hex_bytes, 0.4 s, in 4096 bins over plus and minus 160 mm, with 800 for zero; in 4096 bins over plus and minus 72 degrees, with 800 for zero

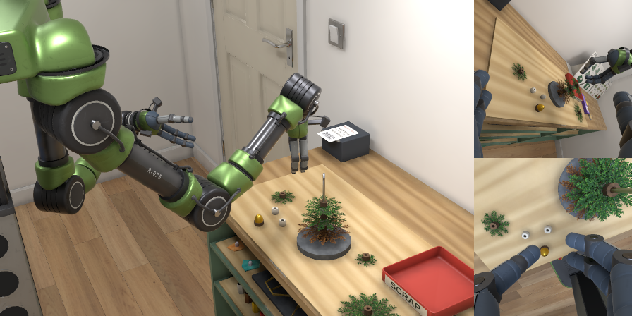R 104 796 1426, 0 100 0, 11 0 -99, 27, tips 0 -22 146, 12 22 146, -12 21 147. L -185 783 1624, 96 22 -15, 8 -77 -63, 126, tips 0 75 145, 12 -74 147, -12 -74 147. Base. Camera 1005, -3 48 88, 100 6 0

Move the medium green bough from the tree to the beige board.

99EA406877F77FD9AECA0800800800800800800800800800800800800800800800000800800800800800800800800800800800800
